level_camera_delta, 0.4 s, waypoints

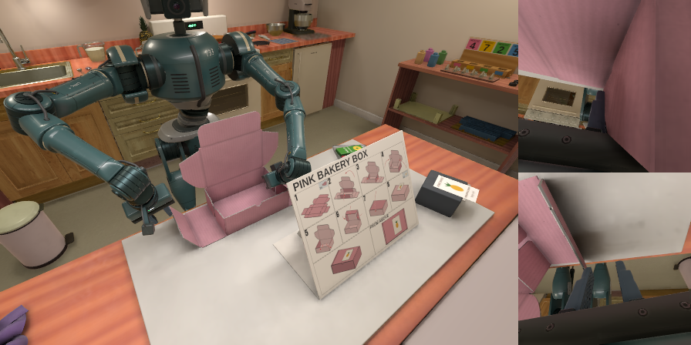R -291 539 493, -3 92 38, -84 19 -51, 33. L 29 579 695, -36 70 61, -86 0 -51, 2. Base. Camera 1426, -1 61 79, 100 1 0

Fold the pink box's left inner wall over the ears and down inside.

R538526522524497484501 L497509502502499501501 B500500500
